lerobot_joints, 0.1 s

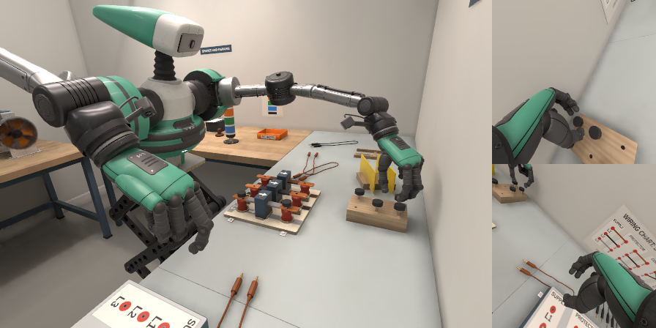R joints 24 131 -25 117 -50 31 173, 457 -411 993, 0 1 -100, 99 16 0, 40, tips 15 19 124, 24 74 125, 6 74 126, -10 41 66, -22 39 60. L joints 105 10 -109 40 116 -46 -13, 728 41 900, -1 -1 -100, -80 61 0, 32, tips 15 -24 124, 24 -70 125, 6 -71 125, -10 -40 66, -22 -39 59. Torso joints 200. Base. Camera 701 -630 1216, -47 81 -36, 88 48 -6
{"right_j1.pos": 23.5, "right_j2.pos": 131.1, "right_j3.pos": -25.2, "right_j4.pos": 116.6, "right_j5.pos": -50.2, "right_j6.pos": 30.6, "right_j7.pos": 172.6, "right_grip.pos": 41, "right_thumb_x.pos": 14.6, "right_thumb_y.pos": 19.5, "right_thumb_z.pos": 124.5, "right_index_x.pos": 24.3, "right_index_y.pos": 74.1, "right_index_z.pos": 125.4, "right_middle_x.pos": 6.4, "right_middle_y.pos": 74.1, "right_middle_z.pos": 125.6, "right_ring_x.pos": -10.1, "right_ring_y.pos": 40.6, "right_ring_z.pos": 66.1, "right_little_x.pos": -21.5, "right_little_y.pos": 39.3, "right_little_z.pos": 59.6, "left_j1.pos": 105.4, "left_j2.pos": 10.3, "left_j3.pos": -109.0, "left_j4.pos": 40.2, "left_j5.pos": 115.7, "left_j6.pos": -46.1, "left_j7.pos": -13.0, "left_grip.pos": 33, "left_thumb_x.pos": 15.5, "left_thumb_y.pos": -23.5, "left_thumb_z.pos": 124.3, "left_index_x.pos": 23.6, "left_index_y.pos": -70.3, "left_index_z.pos": 125.3, "left_middle_x.pos": 6.2, "left_middle_y.pos": -70.7, "left_middle_z.pos": 125.4, "left_ring_x.pos": -9.5, "left_ring_y.pos": -40.1, "left_ring_z.pos": 65.9, "left_little_x.pos": -21.7, "left_little_y.pos": -38.6, "left_little_z.pos": 59.5, "t1.pos": 199.8, "forward.pos": 0.0, "left.pos": 0.0, "turn_left.pos": 0.0}

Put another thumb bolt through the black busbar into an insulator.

{"right_j1.pos": 23.6, "right_j2.pos": 131.0, "right_j3.pos": -25.2, "right_j4.pos": 116.6, "right_j5.pos": -50.2, "right_j6.pos": 30.6, "right_j7.pos": 172.6, "right_grip.pos": 42, "right_thumb_x.pos": 14.5, "right_thumb_y.pos": 19.6, "right_thumb_z.pos": 124.5, "right_index_x.pos": 24.3, "right_index_y.pos": 74.1, "right_index_z.pos": 125.4, "right_middle_x.pos": 6.3, "right_middle_y.pos": 74.0, "right_middle_z.pos": 125.6, "right_ring_x.pos": -10.1, "right_ring_y.pos": 40.6, "right_ring_z.pos": 66.2, "right_little_x.pos": -21.4, "right_little_y.pos": 38.7, "right_little_z.pos": 59.5, "left_j1.pos": 104.3, "left_j2.pos": 6.0, "left_j3.pos": -110.1, "left_j4.pos": 33.0, "left_j5.pos": 114.2, "left_j6.pos": -46.1, "left_j7.pos": -8.5, "left_grip.pos": 33, "left_thumb_x.pos": 15.8, "left_thumb_y.pos": -22.8, "left_thumb_z.pos": 124.3, "left_index_x.pos": 23.5, "left_index_y.pos": -70.6, "left_index_z.pos": 125.2, "left_middle_x.pos": 6.6, "left_middle_y.pos": -71.4, "left_middle_z.pos": 125.5, "left_ring_x.pos": -9.6, "left_ring_y.pos": -40.0, "left_ring_z.pos": 66.1, "left_little_x.pos": -21.5, "left_little_y.pos": -38.6, "left_little_z.pos": 59.5, "t1.pos": 199.8, "forward.pos": 0.1, "left.pos": 0.1, "turn_left.pos": 0.0}
